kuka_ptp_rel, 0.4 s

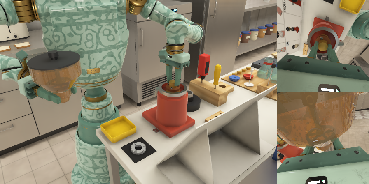R joints 88 56 -111 120 133 28 112, 516 -104 1080, 69 70 -18, 71 -70 1, 52. L joints 38 55 -33 124 120 -139 -144, 379 294 992, 2 -1 -100, -92 -39 -1, 31. Torso joints 383. Base. Camera 1086 -38 1374, -85 22 -49, 27 96 -3

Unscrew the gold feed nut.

R: PTP_REL {A1 0.33, A2 0.10, A3 -0.17, A4 0.30, A5 0.28, A6 0.14, A7 -0.26}
R: GRIP(41.4)
L: PTP_REL {A1 5.54, A2 3.77, A3 -7.25, A4 0.19, A5 -2.16, A6 7.68, A7 42.99}
L: GRIP(0.0)
SET_torso({t1 -1.0})
